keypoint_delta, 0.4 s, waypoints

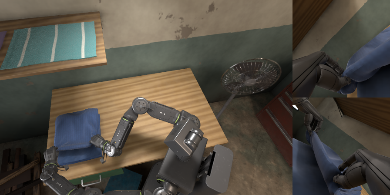R -314 1076 405, -45 85 28, -72 -53 45, 2, tips 15 31 105, 18 48 107, 1 42 107, -11 39 103, -23 40 92. L -528 1076 356, -20 83 52, 29 56 -78, 0, tips 19 -31 104, 17 -45 106, 7 -42 106, -11 -38 102, -23 -40 92. Base. Camera 1202, 2 82 58, 100 -2 0

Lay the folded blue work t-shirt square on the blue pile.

R493512479520507497526515496t503531484i499479490m504487492r500499500l500500500 L500514481508503496511510490t498470484i500518492m497511494r500500500l501500500 B500500500
